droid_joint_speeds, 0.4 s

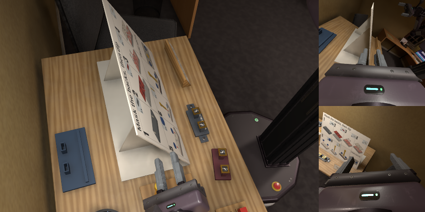R joints -27 65 54 140 -57 -2 -109, 468 -260 1229, 80 44 -41, 58 -73 36, 110. L joints 81 62 -108 61 -22 83 -106, 553 313 1045, 5 -97 -24, -86 -17 49, 26. Torso joints 797. Base. Camera 626 519 1607, -11 -52 -85, -99 9 7

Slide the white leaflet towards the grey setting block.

[0.00, 0.01, -0.01, 0.00, 0.01, 0.00, 0.00, 0.00, 0.43, 0.87, -0.19, 1.39, -0.25, -1.30, -0.41, 0.23, 0.000, 0.000, 0.000, 0.000]
